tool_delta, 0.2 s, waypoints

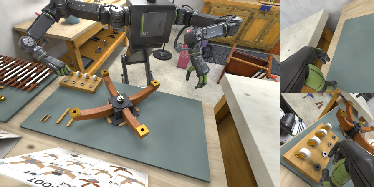R -435 535 639, 1 100 0, 99 -1 -11, 19, tips 17 23 106, 17 71 108, 6 43 74, -10 40 66, -22 39 59. L 311 442 529, 0 100 0, -51 0 86, 56, tips 15 -12 125, 24 -82 125, 7 -83 125, -10 -40 66, -21 -39 59. Base. Camera 1385, 5 72 69, 100 -7 0

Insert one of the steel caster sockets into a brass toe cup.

R499493510501500501499t501500500i500500500m500500501r500500500l500500500 L500500500500500500501t500500500i500499500m500500500r500500500l500500499 B500500500
